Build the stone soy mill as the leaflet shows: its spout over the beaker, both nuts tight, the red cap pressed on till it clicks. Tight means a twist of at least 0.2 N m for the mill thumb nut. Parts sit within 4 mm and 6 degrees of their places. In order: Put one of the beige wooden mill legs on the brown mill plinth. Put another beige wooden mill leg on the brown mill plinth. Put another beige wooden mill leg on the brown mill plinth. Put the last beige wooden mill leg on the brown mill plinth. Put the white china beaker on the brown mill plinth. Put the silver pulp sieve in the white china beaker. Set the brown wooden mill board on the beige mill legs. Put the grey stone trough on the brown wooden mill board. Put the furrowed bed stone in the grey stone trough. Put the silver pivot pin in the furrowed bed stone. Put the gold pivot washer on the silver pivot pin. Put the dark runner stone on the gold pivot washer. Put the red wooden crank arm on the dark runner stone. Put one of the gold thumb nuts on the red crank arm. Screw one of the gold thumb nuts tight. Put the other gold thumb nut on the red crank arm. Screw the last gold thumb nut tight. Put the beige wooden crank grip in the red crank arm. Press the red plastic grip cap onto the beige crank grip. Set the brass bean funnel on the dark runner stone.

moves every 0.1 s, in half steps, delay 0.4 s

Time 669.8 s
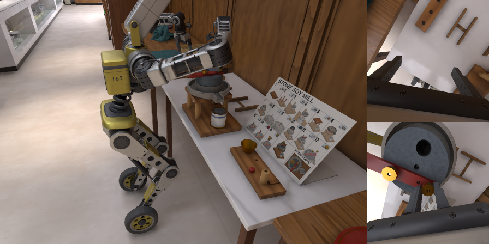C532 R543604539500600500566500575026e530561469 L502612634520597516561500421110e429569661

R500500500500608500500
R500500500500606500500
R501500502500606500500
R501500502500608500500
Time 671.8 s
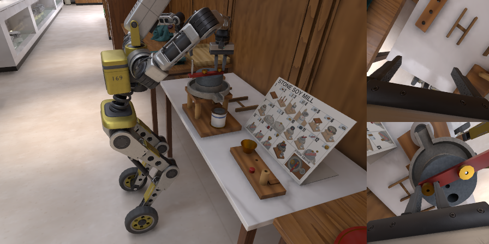C532 R543604539500600500400500498026e515537474 L502612634520597516561500421110e429569661

R500498500500500500510
R500500500500492500500
R500502500500452500500
R500502500500412500500
R500500500498394501500
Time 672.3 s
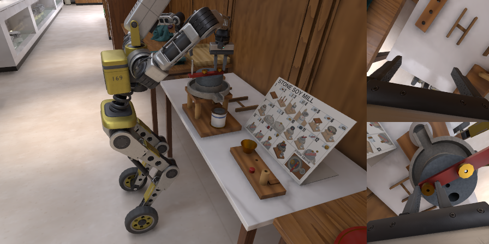C532 R543604539500600500400500499041e515537474 L502612634520597516561500421110e429569661

R501500502498390501500
R501500502500388500500e515522494
R502500499500388500500
R500500500500390500500
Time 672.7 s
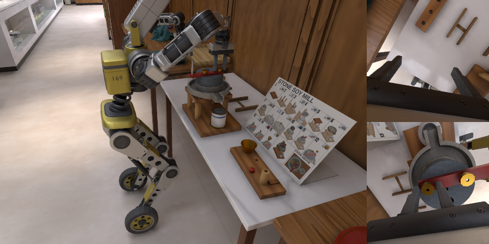C532 R543604539500600500406500465036e517540472 L502612634520597516561500421110e429569661

R499502502500390500500
R498502501500390500500
R500500500500390500500e512520497
R500500500500388500500
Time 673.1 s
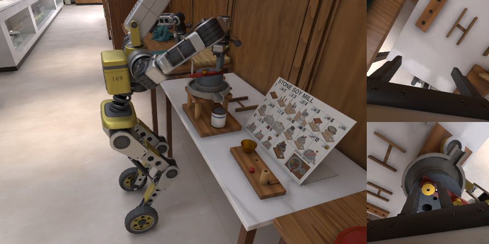C532 R544604539500600500465500406036e521545471 L502612634520597516561500421110e429569661

R498500501500388500500
R498500501500390500500
R500500500500390500500e510518499
R500500500500390500500
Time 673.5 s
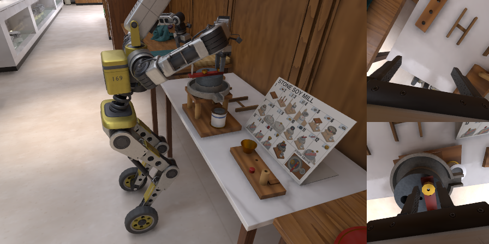C532 R543604539500600500546500411036e525551470 L502612634520597516561500421110e429569661

R498500499500390500500
R499500498500388500500e508516500
R500500500500388500500
R500500500500390500500
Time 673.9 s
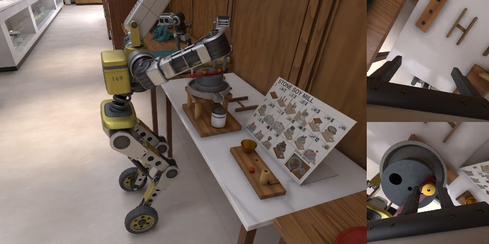C532 R543604539500600500597500476036e527556469 L502612634520597516561500421110e429569661

R499502498498390501500
R499500498500390500500e505514503
R500500500500388500500
R502500499500388500500
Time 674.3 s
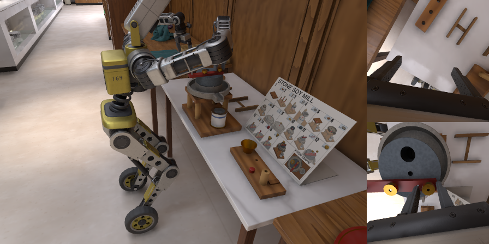C532 R543604539500600500588500548036e529560469 L502612634520597516561500421110e429569661

R502500499500390500500
R500500500500390500500e505510503
R500500500498396499500
R500500500498436501500
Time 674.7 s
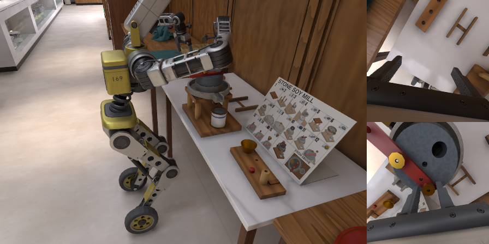C532 R543604539500600500512500599036e531564469 L502612634520597516561500421110e429569661

R500502500500478500464
hold
hold
R500500500
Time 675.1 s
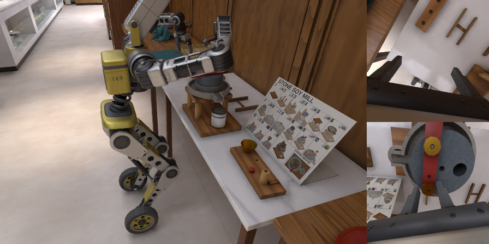C532 R543604539500600500436500577036e532567470 L502612634520597516561500421110e429569661

R500500500500508500500
R500500500500548500500
R500500500500590500500
R500500500500608500500e493482498
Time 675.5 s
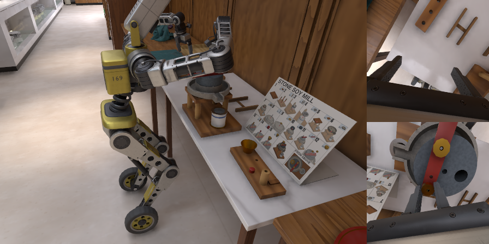C532 R543604539500600500428500570026e532567470 L502612634520597516561500421110e429569661

R500500500500610500500
R500500500500610500500
R500500500500612500500
R498500501499612498500e491478498
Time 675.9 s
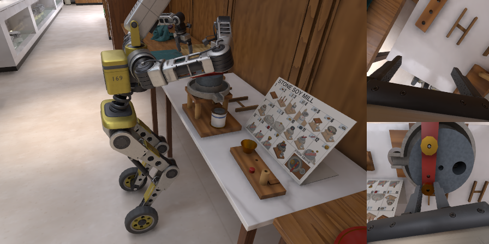C532 R543604539500600500448500585026e532566470 L502612634520597516561500421110e429569661

R498500501499612498500
R499500502500612500500
R501500502500610500500
R501500502500610500500e490476501
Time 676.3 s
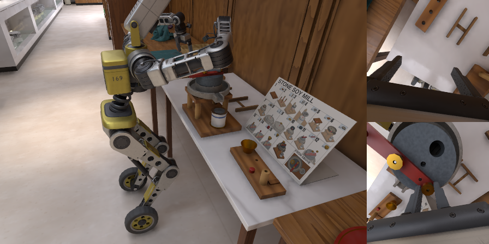C532 R543604539500600500539500592026e531563469 L502612634520597516561500421110e429569661

R500500500502612499500
R500500500502612499500
R501500502500612500500
R501500502500612500500e487476505
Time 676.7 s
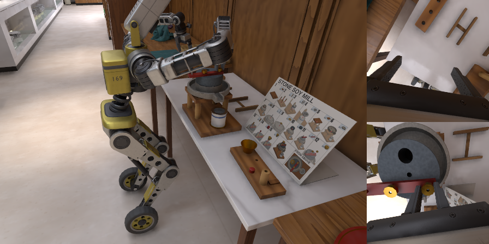C532 R543604539500600500595500532026e529559469 L502612634520597516561500421110e429569661

R501500502500610500500
R500500500500610500500
R500500500500612500500
R500498500500612500500e483472505
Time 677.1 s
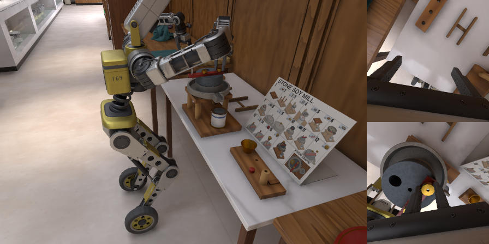C532 R543604539500600500591500459026e527555469 L502612634520597516561500421110e429569661

R500498500500612500500
R500498500500612500500
R500498500500610500500
R500498500500610500500
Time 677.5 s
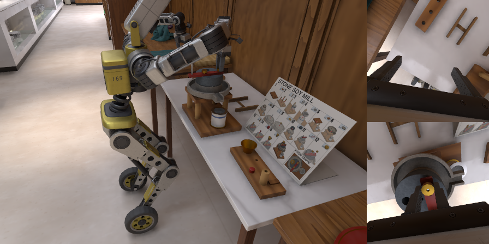C532 R543604539500600500530500404026e524550470 L502612634520597516561500421110e429569661

R500498500500612500500e478470512
R500498500500612500500
R500498500500604500500
R500498500500564500500
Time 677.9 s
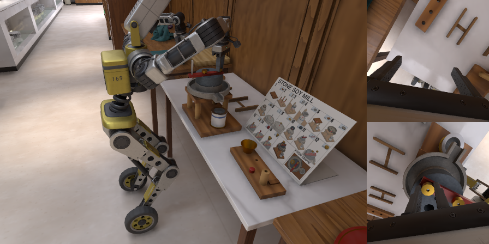C532 R543604539500600500439500421026e520544471 L502612634520597516561500421110e429569661

R500498500500522500500
hold
hold
R500498500500500500515
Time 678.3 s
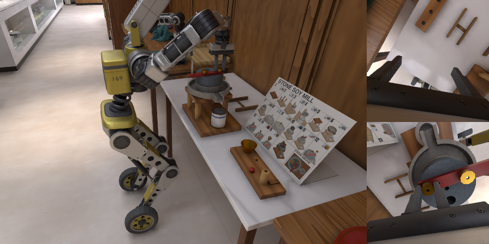C532 R543604539500600500400500491026e516538473 L502612634520597516561500421110e429569661

R500498500500500500510
hold
hold
R500502500498492501500
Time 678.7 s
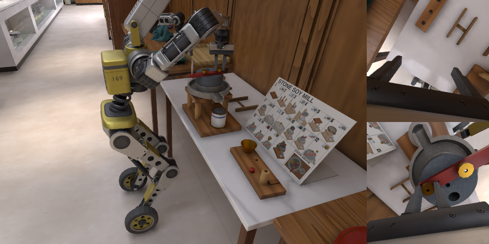C532 R543604539500600500400500501026e515538473 L502612634520597516561500421110e429569661

R500502500498452501500
R500500500500410500500
R502500499500394500500
R500500500500390500500
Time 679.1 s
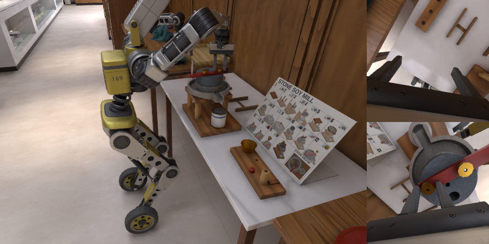C532 R543604539500600500400500501036e515537473 L502612634520597516561500421110e429569661

R501500502500388500500e517522493
R501500502500390500500
R501500502500390500500
R500500500500390500500
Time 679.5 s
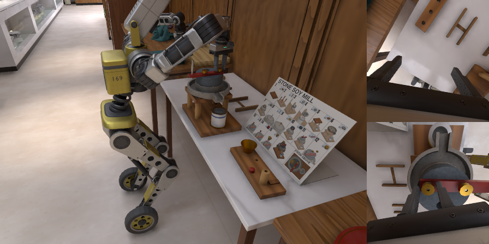C532 R544604539500600500421500439036e519542472 L502612634520597516561500421110e429569661

R498500501500390500500
R498500501500388500500e510518499
R500502500500388500500
R498500501500390500500
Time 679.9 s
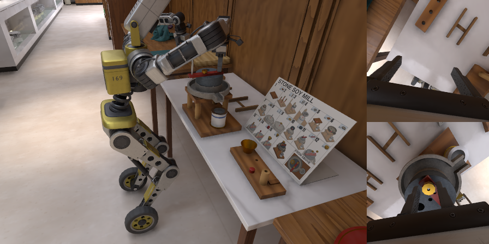C532 R544604539500600500493500400036e523547470 L502612634520597516561500421110e429569661

R498500501500390500500
R499500498500390500500
R499500498500390500500e508516500
R498500501500388500500
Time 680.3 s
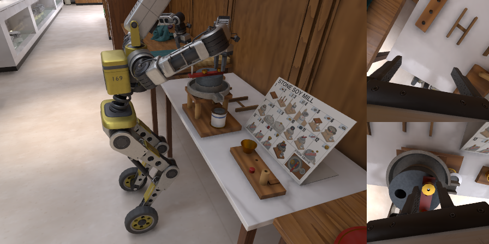C532 R543604540500600500570500429036e525552470 L502612634520597516561500421110e429569661

R498500501499388498500
R499502498500390500500
R501500498500390500500e506514500
R500500500500388500500
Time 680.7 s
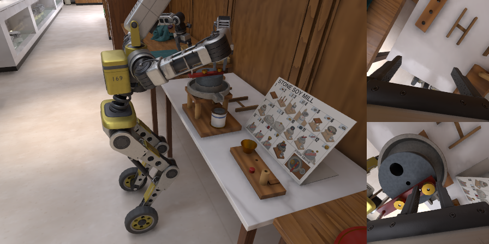C532 R543604539500600500600500505036e528557469 L502612634520597516561500421110e429569661

R500500500500388500500
R501502498498390501500
R502500499498390501500e505512503
R500500500500390500500
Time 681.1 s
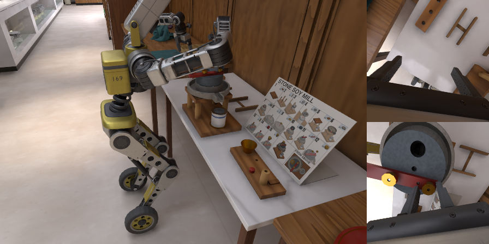C532 R543604539500600500562500578036e530561469 L502612634520597516561500421110e429569661

R500500500500390500500
R502500499500396500500
R500500500500436500500
R500500500500478500464
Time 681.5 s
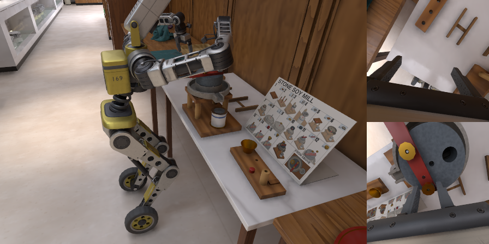C532 R543604539500600500493500600036e531565470 L502612634520597516561500421110e429569661

hold
R500500500
hold
R500500500500508500500
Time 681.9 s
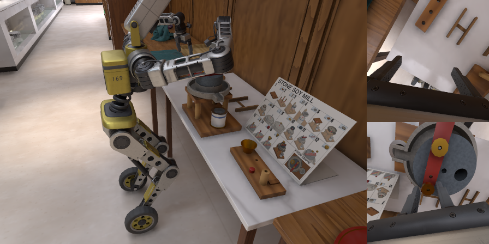C532 R543604539500600500430500572036e532568470 L502612634520597516561500421110e429569661

R500500500500546500500e495486497
R500500500500588500500
R500500500500608500500
R500500500500612500500
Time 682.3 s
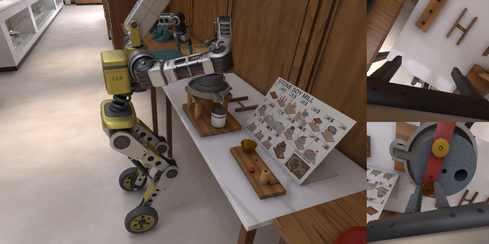C532 R543604539500600500430500572026e532568470 L502612634520597516561500421110e429569661

R500500500500612500500
R498500501499610498500e491478498
R500500500499610498500
R500500500500610500500
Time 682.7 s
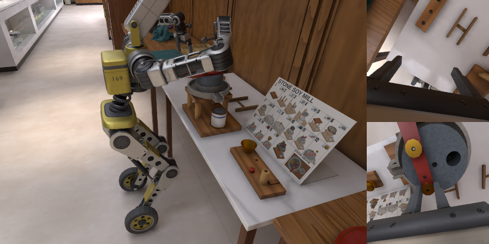C532 R543604539500600500489500599026e532565470 L502612634520597516561500421110e429569661

R501500502500610500500
R499500502500612500500e490478501
R501500502500612500500
R500500500500610500500
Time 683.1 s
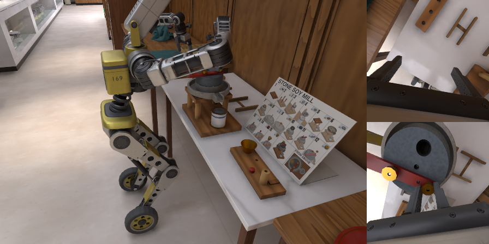C532 R543604539500600500567500574026e530562469 L502612634520597516561500421110e429569661

R500500500500610500500
R500500500500610500500e488476501
R501500502500610500500
R501500502499610498500
